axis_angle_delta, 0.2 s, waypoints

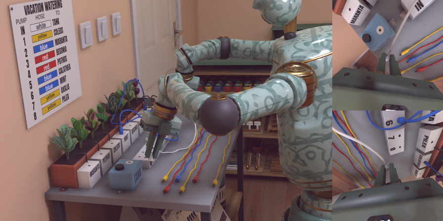R 533 -152 119, 19 -29 -94, 98 3 19, 12. L 519 302 101, 32 13 -94, -77 -55 -34, 12. Base. Camera 106 1557 632, 26 -92 -29, -96 -26 -6

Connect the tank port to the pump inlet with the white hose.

right position: 0.0 5.8 2.6; rotation: 0.84 -0.24 -0.49 14.2; gripper: 0.0
left position: 0.1 -0.4 0.3; rotation: -0.69 -0.49 0.53 10.4; gripper: 0.0
base: 0.0 0.0 0.0
